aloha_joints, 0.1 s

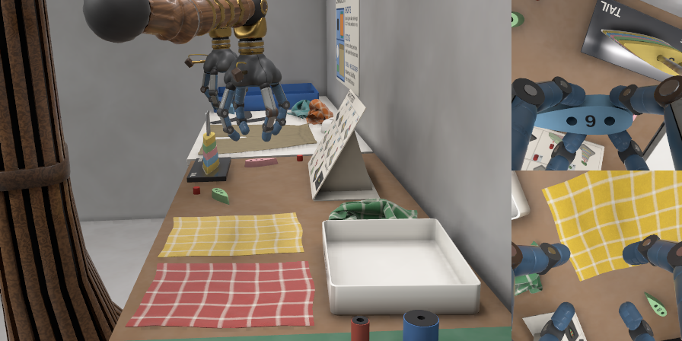R joints 93 55 -118 130 46 -94 -56, 420 -331 259, 0 0 -100, -17 99 0, 85, tips 0 -52 179, 51 0 179, 0 52 179, -52 0 179. L joints 64 60 -114 121 52 -86 20, 494 207 247, 1 0 -100, -72 70 -1, 46, tips 0 33 177, 32 1 178, -2 -33 177, -33 -1 178. Torso joints 638. Base. Camera 3 -1629 522, 29 92 -26, 95 -31 -4
[1.115, 1.049, -1.997, 2.107, 0.901, -1.509, 0.357, 0.24, 0.000, 0.033, 0.177, 0.032, 0.001, 0.178, -0.002, -0.033, 0.177, -0.033, -0.001, 0.178, 1.623, 0.961, -2.065, 2.265, 0.802, -1.634, -0.969, 0.43, 0.000, -0.052, 0.179, 0.051, 0.000, 0.179, 0.000, 0.052, 0.179, -0.052, 0.000, 0.179, 0.638, 0.000, 0.000, 0.000]

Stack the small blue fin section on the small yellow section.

[1.188, 1.116, -2.026, 2.137, 0.942, -1.471, 0.209, 0.16, -0.001, 0.021, 0.171, 0.012, -0.010, 0.168, 0.010, -0.015, 0.168, -0.012, 0.012, 0.167, 1.622, 0.961, -2.065, 2.265, 0.801, -1.635, -0.968, 0.43, 0.000, -0.052, 0.179, 0.052, 0.000, 0.179, 0.000, 0.052, 0.179, -0.052, 0.001, 0.179, 0.638, 0.000, 0.000, 0.000]
